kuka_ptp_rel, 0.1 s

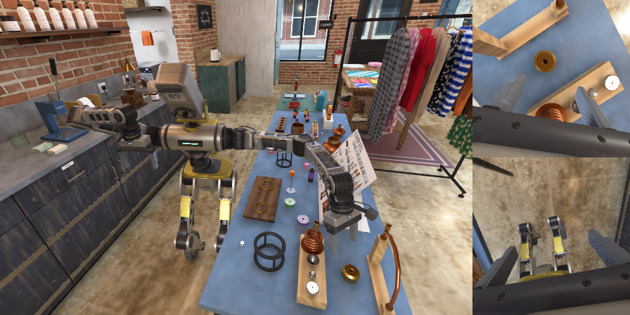R joints 133 41 -95 114 -50 98 -106, 314 -134 281, 0 0 -100, 0 -100 0, 110. L joints 109 72 -105 63 -94 80 27, 484 605 133, 24 18 -96, 60 -80 0, 78. Torso joints 301. Base. Camera 1003 359 751, -85 -14 -51, -14 99 -4

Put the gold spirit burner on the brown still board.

L: PTP_REL {A1 -1.47, A2 0.09, A3 -0.17, A4 -0.76, A5 0.32, A6 -1.83, A7 -0.31}
